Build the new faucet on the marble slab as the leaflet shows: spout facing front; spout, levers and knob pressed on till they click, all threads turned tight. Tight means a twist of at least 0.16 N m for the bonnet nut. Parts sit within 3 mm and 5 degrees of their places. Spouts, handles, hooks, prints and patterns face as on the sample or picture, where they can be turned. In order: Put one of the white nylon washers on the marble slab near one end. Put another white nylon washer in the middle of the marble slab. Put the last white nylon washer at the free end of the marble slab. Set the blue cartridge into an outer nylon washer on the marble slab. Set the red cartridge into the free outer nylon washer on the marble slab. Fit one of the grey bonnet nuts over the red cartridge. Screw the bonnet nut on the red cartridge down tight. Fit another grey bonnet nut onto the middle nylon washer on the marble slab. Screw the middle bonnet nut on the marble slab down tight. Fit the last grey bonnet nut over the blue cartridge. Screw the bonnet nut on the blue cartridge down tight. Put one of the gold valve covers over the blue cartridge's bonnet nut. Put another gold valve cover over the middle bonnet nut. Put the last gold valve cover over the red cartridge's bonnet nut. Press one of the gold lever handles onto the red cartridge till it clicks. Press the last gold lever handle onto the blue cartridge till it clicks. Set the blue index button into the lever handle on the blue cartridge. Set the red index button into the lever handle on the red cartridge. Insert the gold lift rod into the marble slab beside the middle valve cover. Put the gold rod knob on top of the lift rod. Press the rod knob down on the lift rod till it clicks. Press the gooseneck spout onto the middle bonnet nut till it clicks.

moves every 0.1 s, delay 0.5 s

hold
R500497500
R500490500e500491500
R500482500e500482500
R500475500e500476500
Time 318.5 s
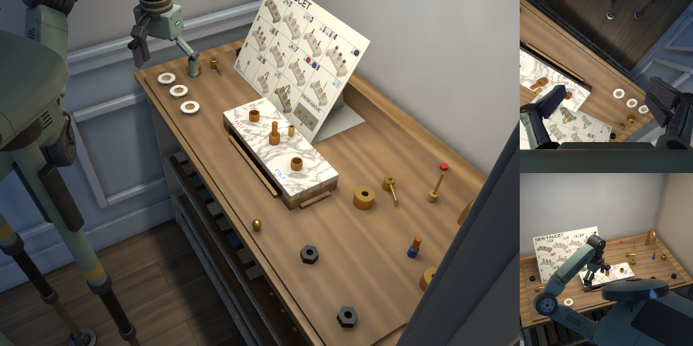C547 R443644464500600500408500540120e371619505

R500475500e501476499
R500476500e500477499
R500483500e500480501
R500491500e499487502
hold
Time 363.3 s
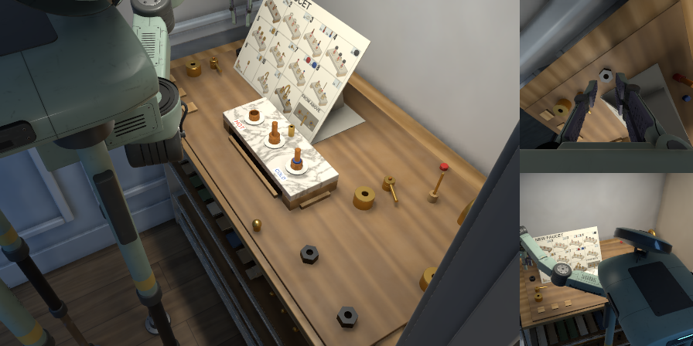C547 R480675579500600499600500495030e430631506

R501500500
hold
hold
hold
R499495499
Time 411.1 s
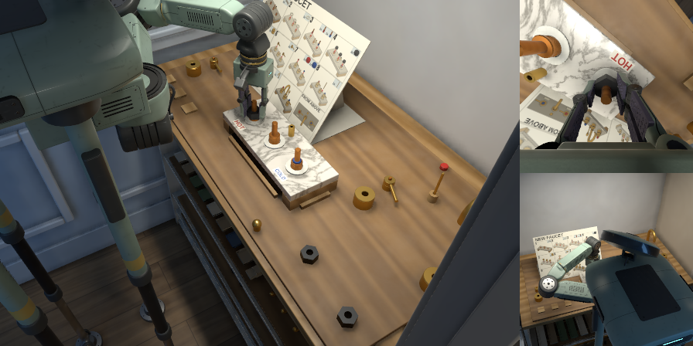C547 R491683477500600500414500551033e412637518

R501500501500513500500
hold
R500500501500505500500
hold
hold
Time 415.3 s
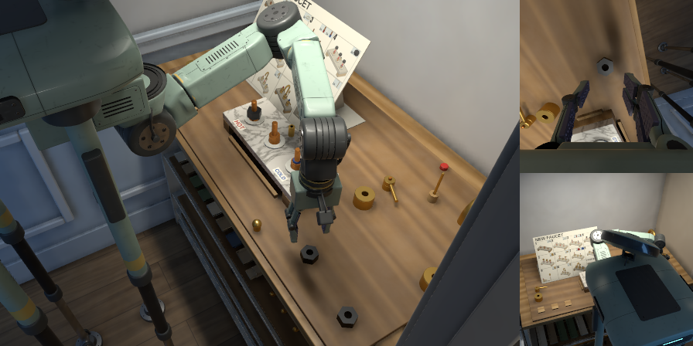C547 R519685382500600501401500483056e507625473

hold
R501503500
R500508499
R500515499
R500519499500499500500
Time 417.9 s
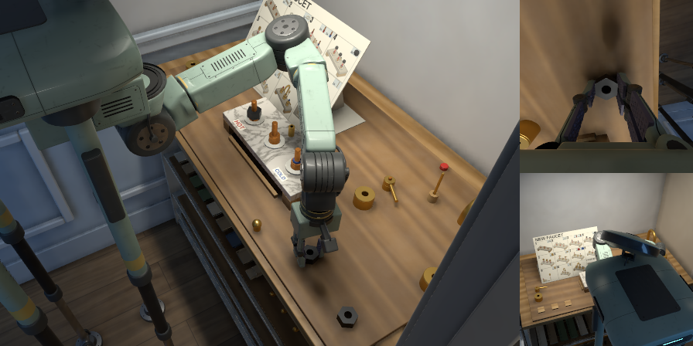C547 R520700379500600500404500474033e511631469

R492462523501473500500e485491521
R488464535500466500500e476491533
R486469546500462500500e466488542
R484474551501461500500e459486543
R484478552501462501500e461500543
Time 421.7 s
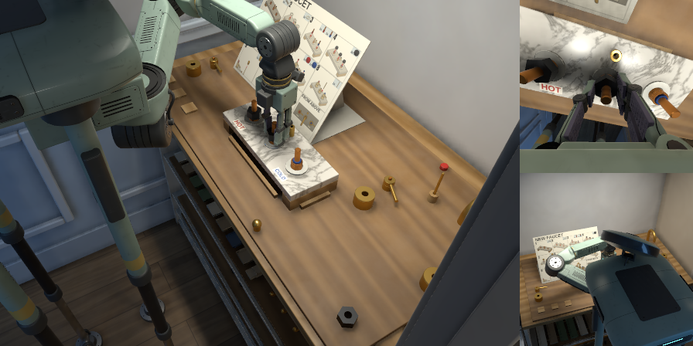C547 R503682455500600500570500429033e438625517

R500501500499559500500
R500501500499563500500e506519504
R500501501500563500500e502509502
R500501501500563500500e499503501
R500501501499564500500e498501500
R500501501500564501500e501503501
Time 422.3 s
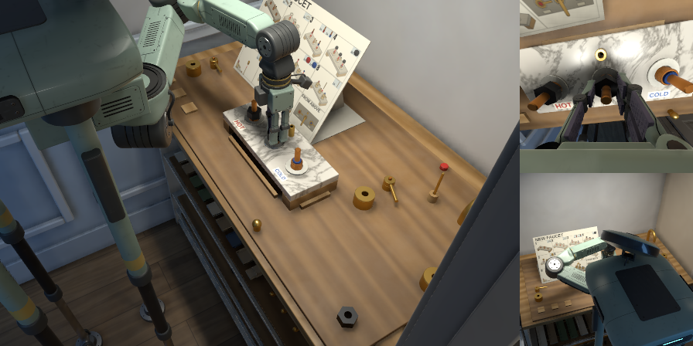C547 R503682455500600500526500403033e440631518

R500501501500564501500e500500500
R501501501500564501500e501503501
R501501501500564501500e500498500
R501501501500564501500e500500501
R501501501500563501500e501501501
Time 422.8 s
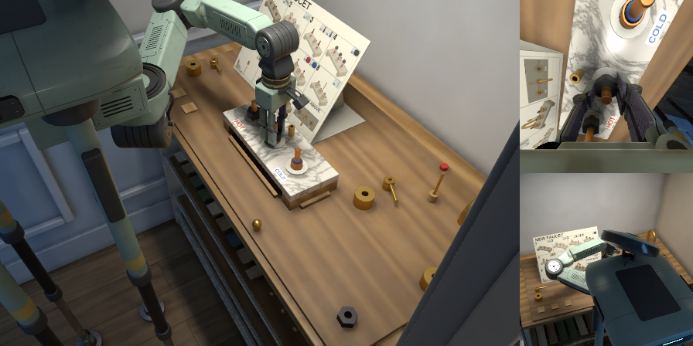C547 R503682455500600500425501433033e442635519

R501501501500565501500e500498500
R501501501500564501500e503502500
R501501501500563500500e501500499
R501501501500562500500e502503500
R501501501501556500500e500496499
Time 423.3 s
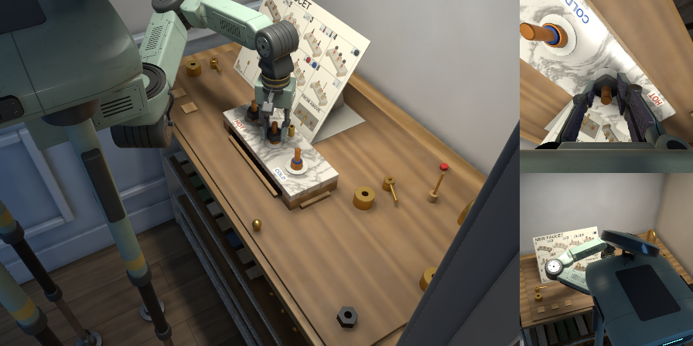C547 R503682455501600500407501537033e442636519

R501501501500548500500e501501500
R501501500500535500500
R501501500501525500510
R501501500500512500509
R500501500500505500500
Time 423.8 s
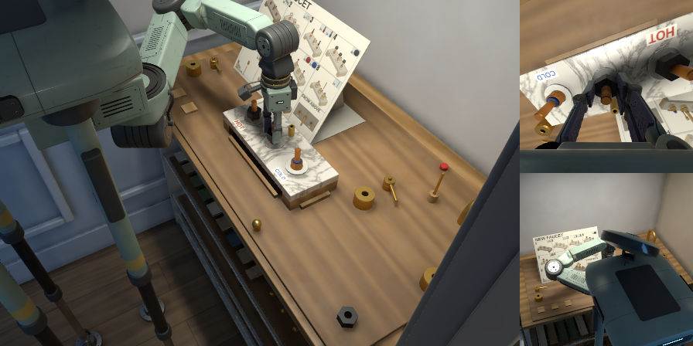C547 R503682455500600500491500600033e442637520

hold
hold
hold
R500494500500482500500
R500489500500464500500
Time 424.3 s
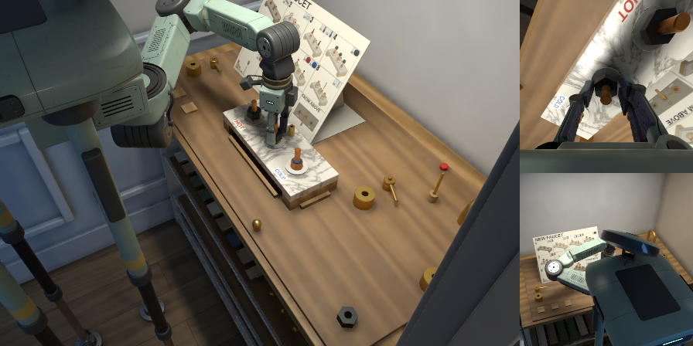C547 R504683455500600500536500593041e443639520

R500486500500449500500
R500487500500442500500e486462490
R500492501500438500500e484460487
R500497501500436500500e490477492
R500500500500436500500e496492497
R500500500500437500500e500501501
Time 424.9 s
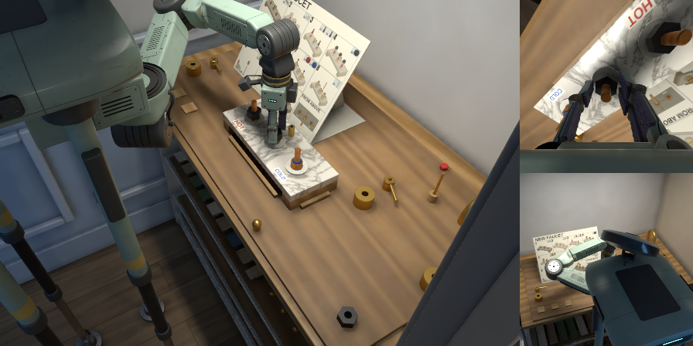C547 R503681455500600500513500599042e442635519

R500500500500435500500e500500500
R500500500500435500500e501504502
R500501500500436500500e500502501
R500500500500437499500e498498499
R500500500500437500500e499498499
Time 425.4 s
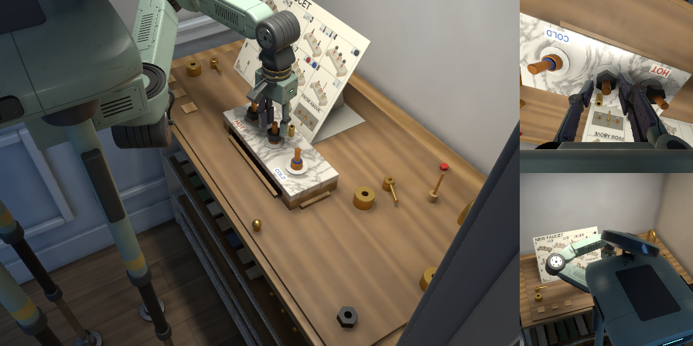C547 R503677455500600500420500559042e436621515

R500500500500436500500e500501500
R500500500500437500500e500498499
R500500500500437500500e500500500
R500500500500436500500e501503501
R500500500500437500500e502504501
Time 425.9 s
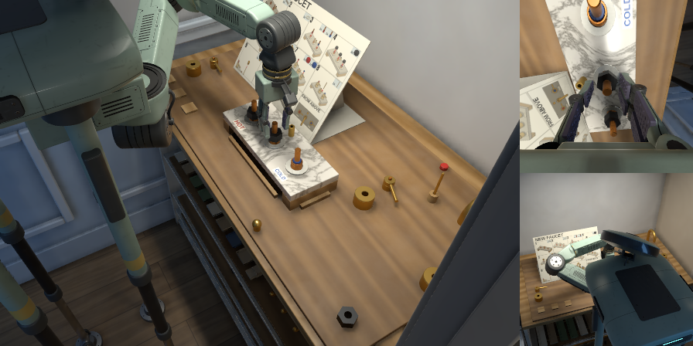C547 R504677455500600500412500453042e436621515

R500500500500436500500e500498499
R500501500500437500500e500498499
R500505500500436500500e499497498
R500509500500438500500e500501500
R500512500501444500500e503507503
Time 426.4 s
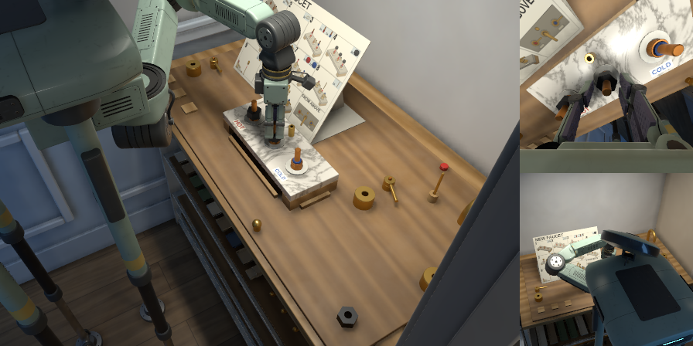C547 R503677455500600500504500400042e436622515

R500512500500453500500e501503501
R500509500500465500500e498495498
R500504500500477500460
R500501500500488500460
R500500500500496500460
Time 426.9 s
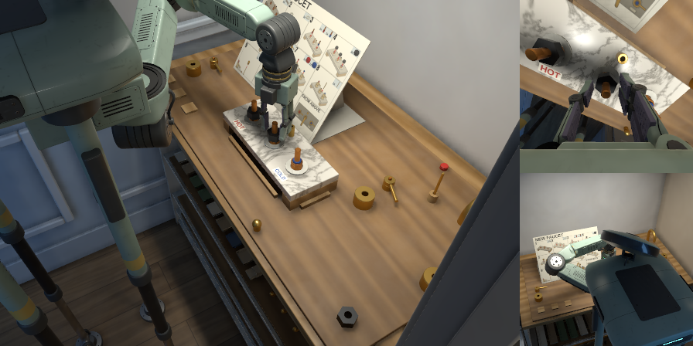C547 R504679455500600500592500460042e436621515

R500500500500500500463
hold
hold
hold
hold
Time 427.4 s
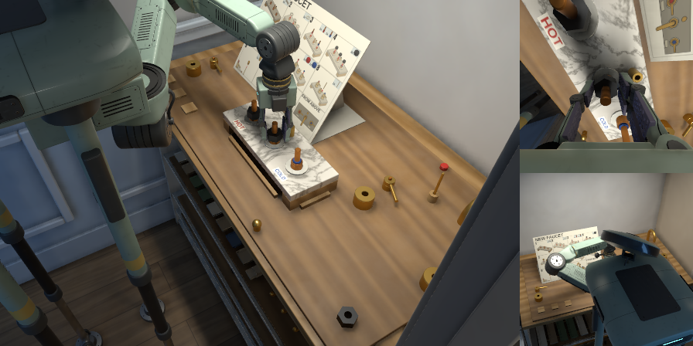C547 R504683455500600500599500515037e436620515

R501500500500503500500
R501499500500518500500
R501499500500535500500
R501499500500550500500
R501499500500559500500e513533510
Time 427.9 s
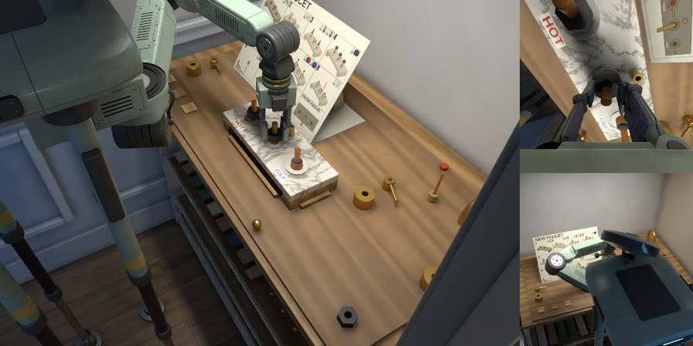C547 R503683455500600500599500515033e436620515

R500499500500564500500
R500499500500565500500e511527506
R500499500500565500500e505513503
R500499500500564500500e501503501
R500499500500564500500e502503500
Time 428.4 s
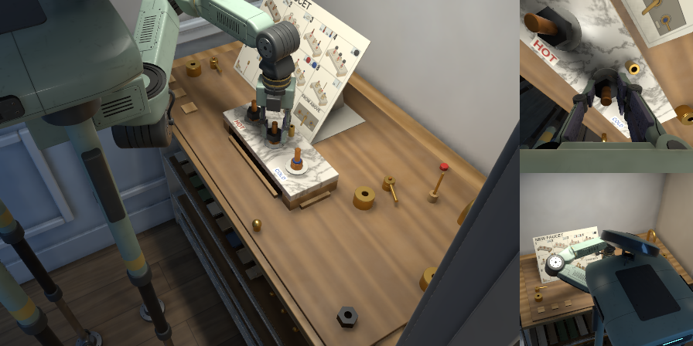C547 R503683455500600500597500474033e438625517

R500499500500563500500e499499500
R500499501500565500500e500502500
R500499501500565500500e499498499
R500499501500565501500e500499500
R500499501500564501500e500498500
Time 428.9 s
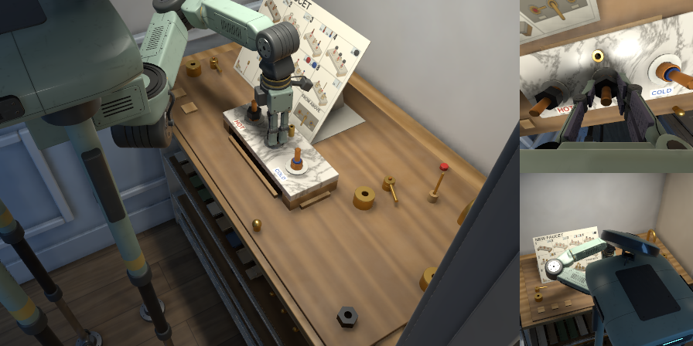C547 R504683455500600500518500402033e442636519

R500499501500564500500e498496499
R500499501500564500500e500498499
R501499501500564501500e501498500
R501499501500563500500e501499499
R501499501500563500500e502502500
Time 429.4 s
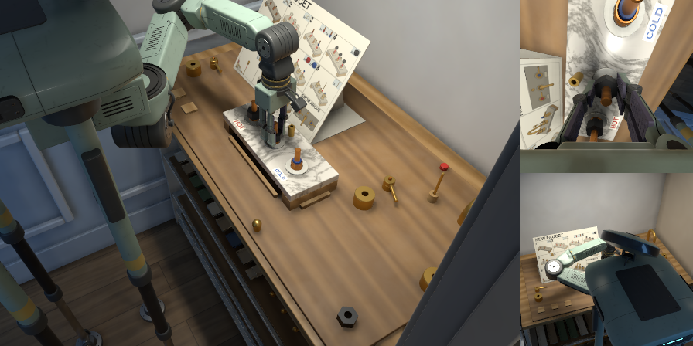C547 R503683455501600500427500432033e442636519

R501499501501563500500e501499500
R501499501500564500500e502501500
R501499501500563500500e500497499
R501499501500556500500
R501499501500548500500e506511501
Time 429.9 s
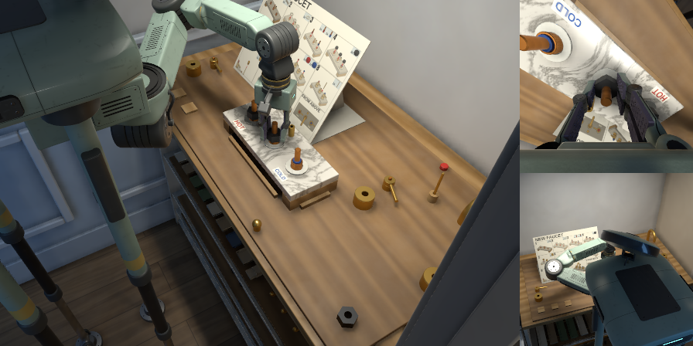C547 R503683455500600500407500537033e441636519

R501499500500535500500
R501499500500524500510
R501499500500512500509
hold
hold
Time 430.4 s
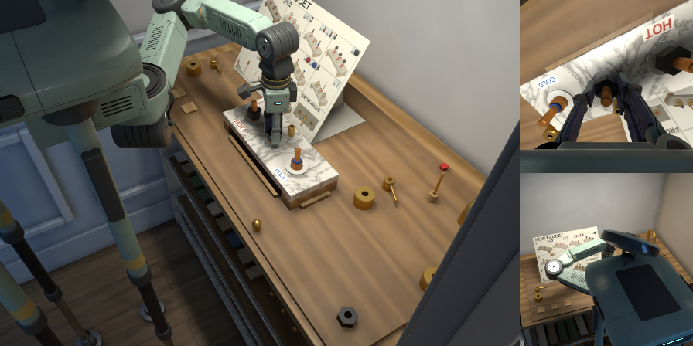C547 R503683455500600500491500600033e442637520

R500500500
hold
hold
R500494500500483500500
R500489500500464500500
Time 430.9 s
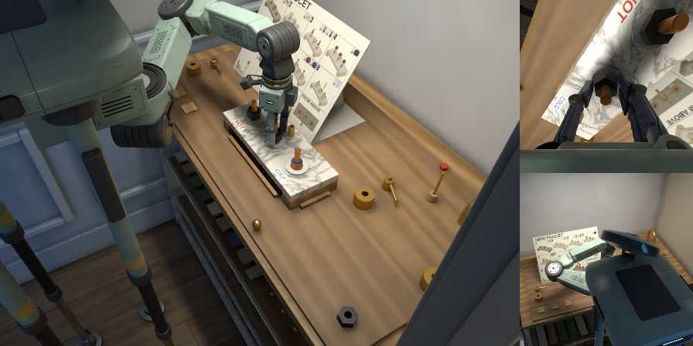C547 R503683455500600500536500593042e444642520

R500486500500449500500
R500488500500441500500e485463492
R500492500500438500500e483460489
R500497500500437500500e486468490
R500499500500435500500e492482494
R500500500500436500500e498497499
R500500500500436500500e499500500
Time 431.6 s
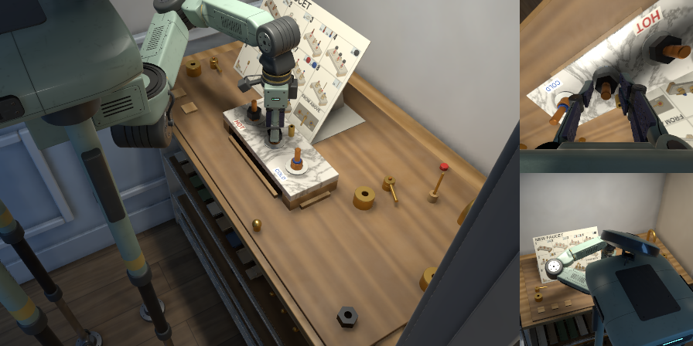C547 R503679455500600500494500600042e442634519

R500500500500436500500e499498499
R500500500500437500500e499500500
R500501500500436500500e500502501
R500501500500436500500e499498499
R500500500501435500500e500498500
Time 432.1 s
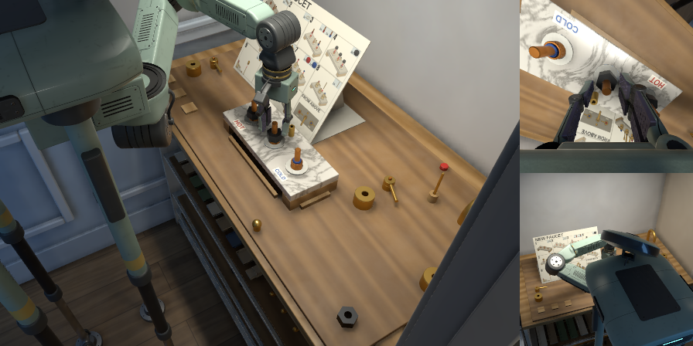C547 R503677455500600500408500539042e437621515

R500499500501436500500e501502501
R500500500500437500500e502506502
R500500500500436500500e499500500
R500500500500437500500e499498499
R500500500500435500500e500499499
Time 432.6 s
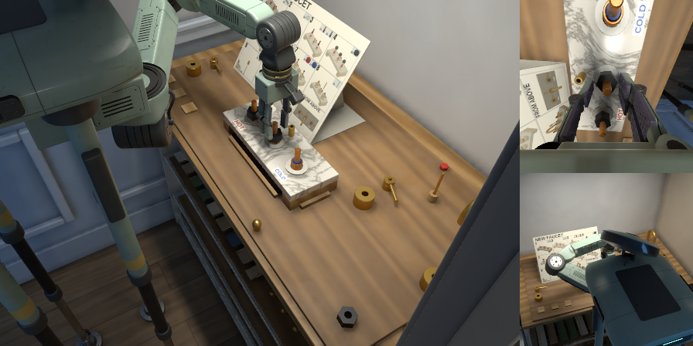C547 R504678455500600500424500435042e436621515

R500501500500435500500e499499500
R500505500500437500500e499499500
R500509500501437500500e501504502
R500512500500443500500e503509503
R500512500500453500500e503511504
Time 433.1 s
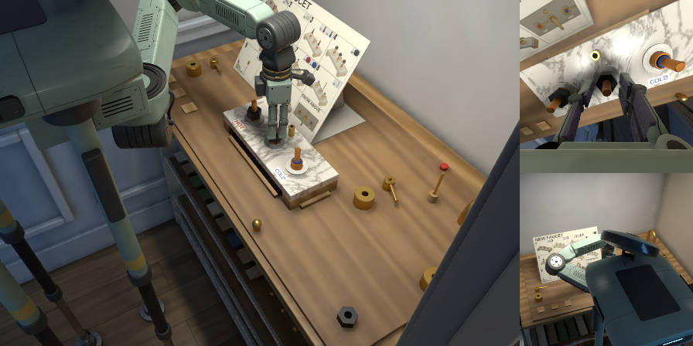C547 R503677455500600500525500403042e436621515

R500508500500466500500e502504501
R500504500500477500460
R500501500500488500460
R500501500500496500460
R500500500500499500463
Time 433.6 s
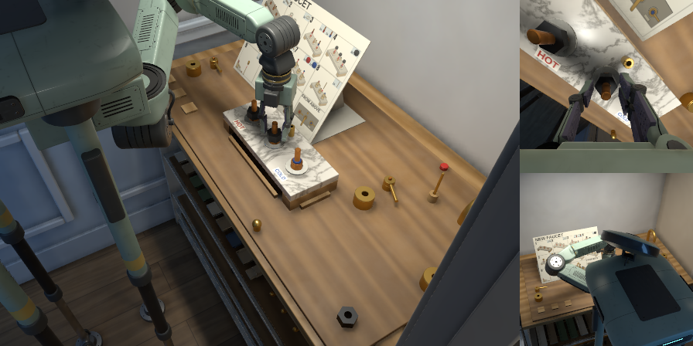C547 R504681455500600500598500479042e437623516

hold
hold
hold
hold
R501500500500504500500
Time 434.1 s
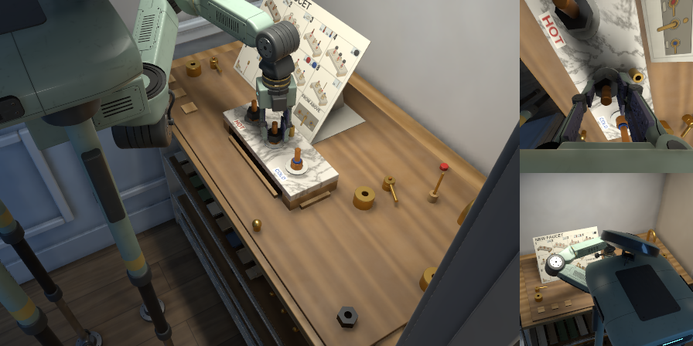C547 R503683455500600500599500515034e437623516

R501500500500518500500
R501500500500535500500
R501500500500550500500
R501500500500560500500e512533510
R501500500500563500500
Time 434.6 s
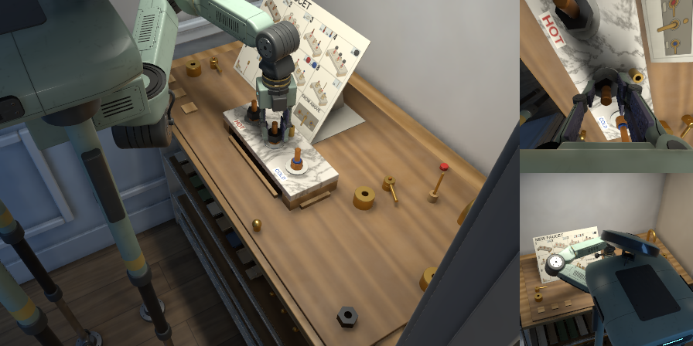C547 R503683455500600500599500516033e437623516

R501500500500564500500e506516504
R500500500500565500500e500503501
R500500500500565500500e499501501
R500500501500566500500e499500500
R501500501500565500500e501503501
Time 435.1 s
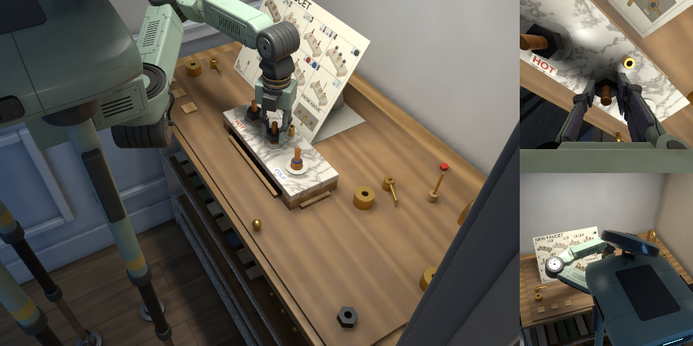C547 R503683455500600500593500464033e440632519

R501500501500564500500e499499500
R501500501500563500500e500501500
R501500501500564500500e500501500
R501500501500563500500e499499500
R501500501500564500500e501501500
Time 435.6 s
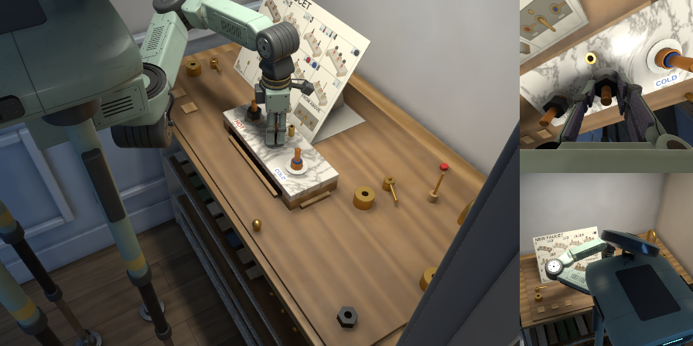C547 R503683455500600500508500400033e442636519

R501500501500564500500e500498499
R501500501500564500500e501502500
R501500501500563500500e499499500
R501500501500563500500e500500500
R501500501500563500500e502500499
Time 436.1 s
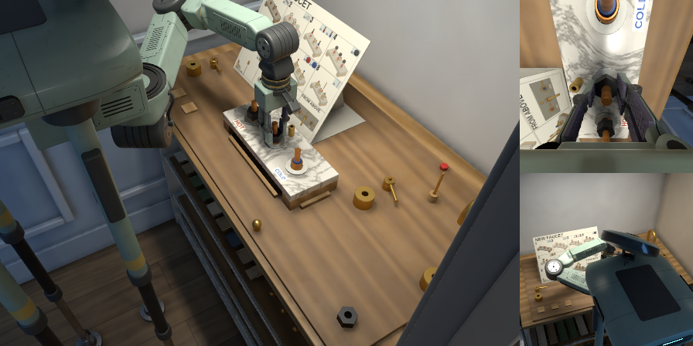C547 R503683455500600500408500460033e442636520

R501500501500564500500e501499499
R501500500500563500500e502502500
R501500500500557500500e500497499
R501500500500548500500e500499500
R501500500500535500500
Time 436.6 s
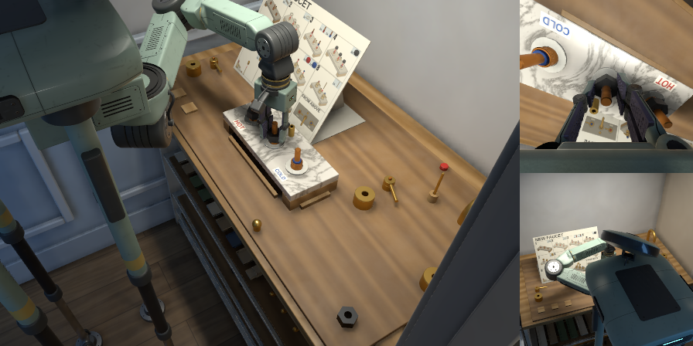C547 R503683455500600500417500556033e442637520

R501500500500523500510
R501500500500512500509
hold
hold
hold
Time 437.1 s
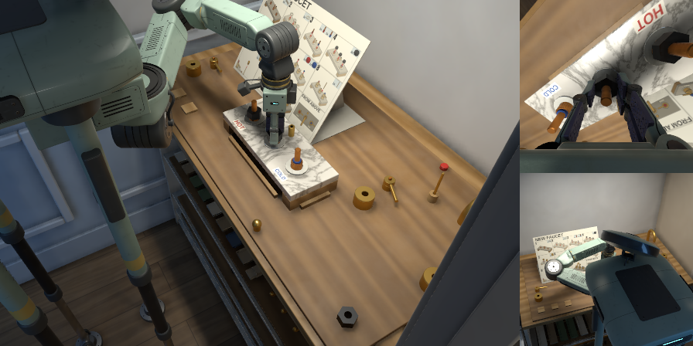C547 R503683455500600500516500599033e442637520

hold
R500495500500483500500
R500489500500464500500
R500486500500449500500e488465492
R500487500500443500500
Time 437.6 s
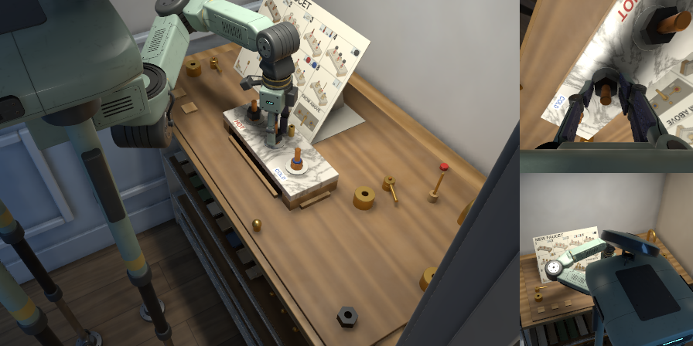C547 R504683455500600500536500593042e443639520

R500492500500439500500
R500497500500439500500e492483495
R500500500500439500500e499497499
R500500500500440500500e500502501
R500500500500438500500e499499500
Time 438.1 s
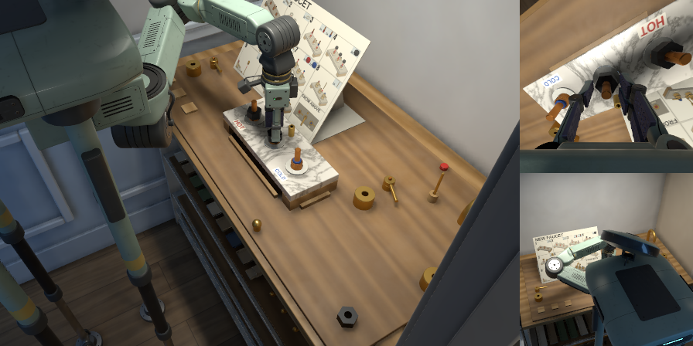C547 R504679455500600500485500599042e440631518

R500500500500439500500e499499500
R500500500500439500500e498497499
R500500500500439500500e499499500
R500500500500438500500e500502501
R500500500500439500500e500501501
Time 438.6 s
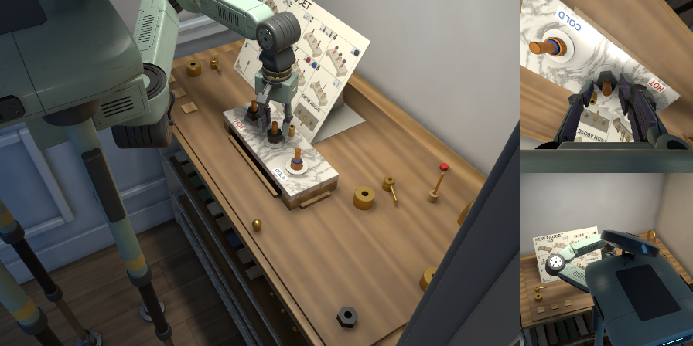C547 R504678455500600500410500544042e437622516

R500500500500440500500e499499500
R500501500500439500500e500501500
R500505500500439500500e501504501
R500509500500440500500e501504501
R500512500501444500500e502507503
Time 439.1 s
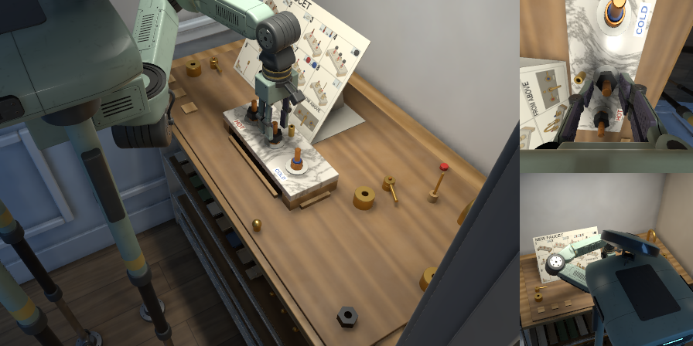C547 R503678455500600500425500434042e437622516

R500512500501453500500e501505503
R500509500500465500500e499499500
R500504500500477500460
R500501500500488500460
R500500500500496500460
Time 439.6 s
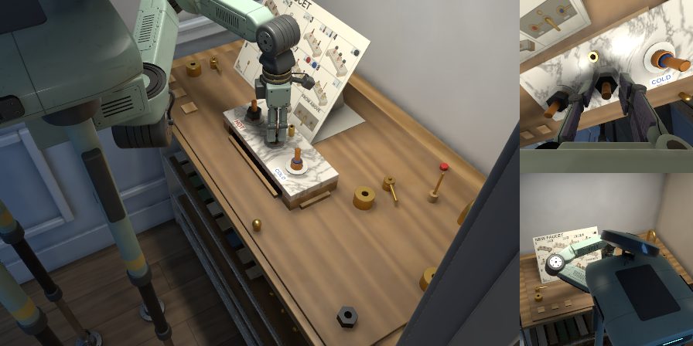C547 R504680455500600500521500402042e437623516

R500500500500500500462
R500500500
hold
hold
hold
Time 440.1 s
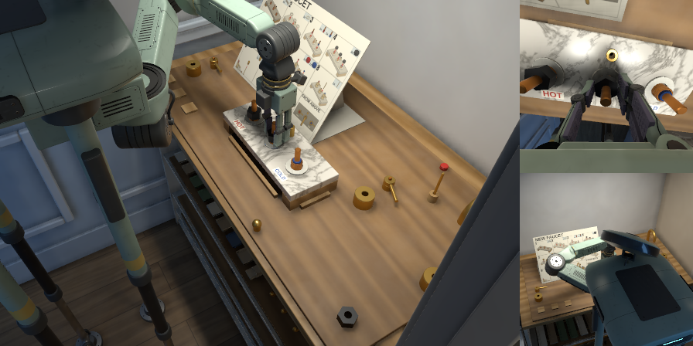C547 R504683455500600500563500422035e437622516

R500500500500503500500
R500500500500517500500
R500500500500534500500
R500500500500549500500
R500500500500558500500
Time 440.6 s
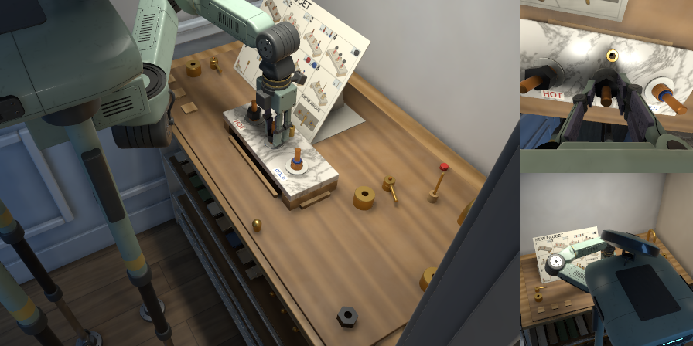C547 R503683455500600500562500422033e437622516

R500500500500560500500
R500500500500560500500e508520504
R500500501500562500500e505513502
R500500501500561500500e499500500
R500500501500561500500e500501500
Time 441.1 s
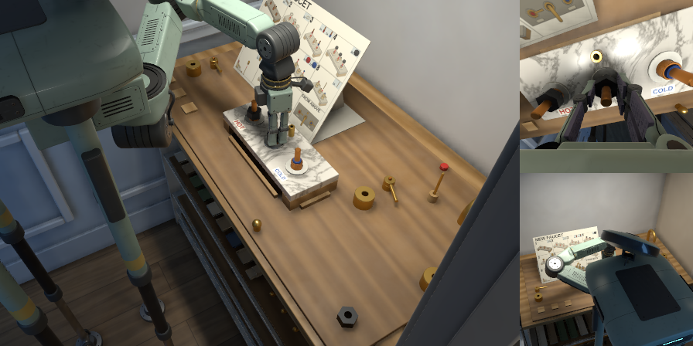C547 R504683455500600500514500401033e439628518

R500500501500560500500e499498499
R500500501500561500500e500504501
R501500501500561500500e500500500
R501500501500562501500e501499500
R501500501500561500500e500498499
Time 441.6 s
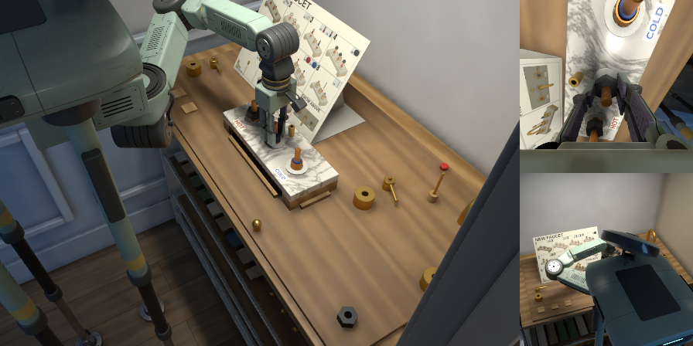C547 R503683455500600500420500440033e442637519

R501500501500560500500e499496499
R501500501500561500500e501501500
R501500501500561500500e500497499
R501500501500560500500e502503500
R501500501500555500500e500497499
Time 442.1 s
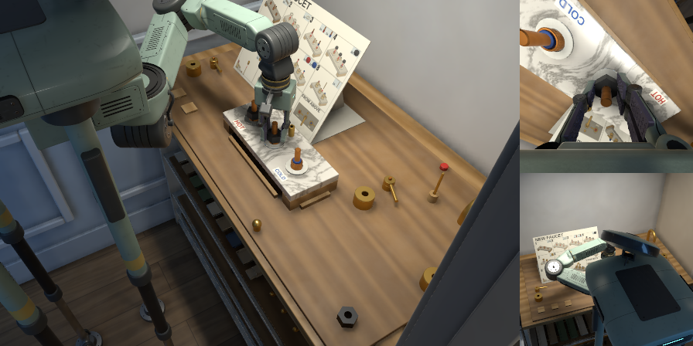C547 R503683455500600500405500532033e442637520

R502500501500548500500e500499500
R501500500500535500500
R501500500500523500500
R501500500500512500500
R501500500500508500500
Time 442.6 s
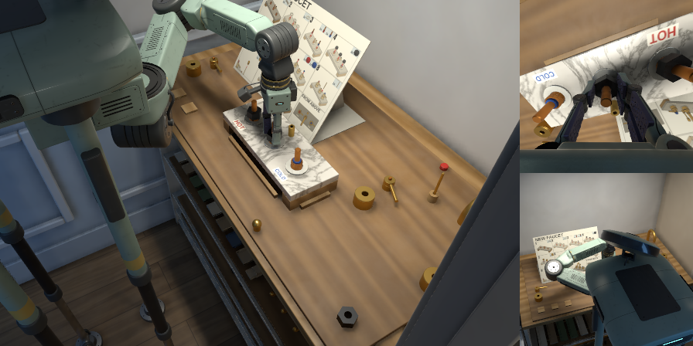C547 R503683455500600500491500600033e442637520

hold
hold
R500500500500504500510
R500500501500504500508
hold
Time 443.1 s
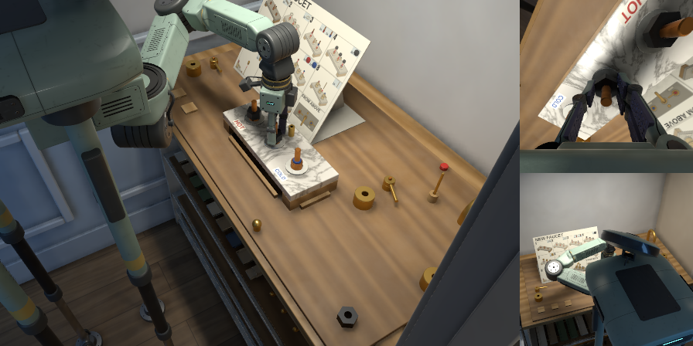C547 R503683455500600500532500595034e442638520

R500500500
hold
hold
hold
R500495500
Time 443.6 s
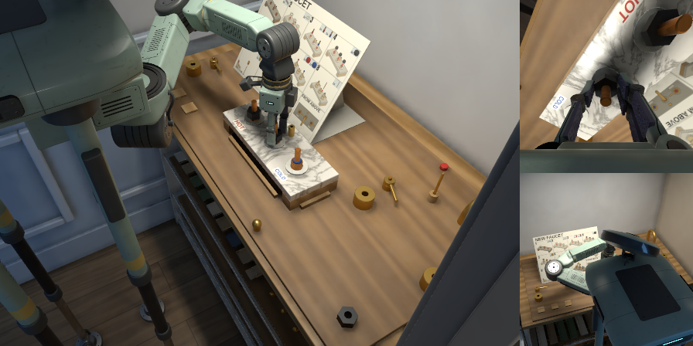C547 R503683455500600500535500594042e443639520

R500487500500500500514
R500475500500499500500
R501465498500496500500
R503461490500488500500
R506465480500480500500
R511478465500473500500e521456481
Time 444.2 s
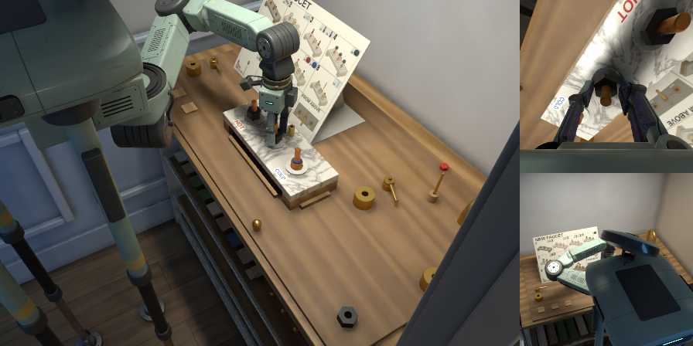C547 R503683455500600500536500593042e443639520

R515491453500469500500e535462478
R517502447500468500500e551482478
R517506445500469500500e562500479
R517509446499469500500e561503475
R517509445499469499500e559504471
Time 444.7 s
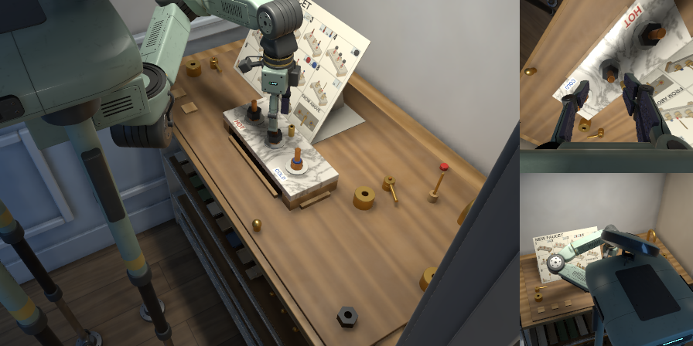C547 R504667451500600500522500598056e446627516

R517510445499469499500e558508466
R517511446499469499500e554510463
R517511445499469500500e549505458
R517511446500469500500e543504456
R517511445500469499500e539504454
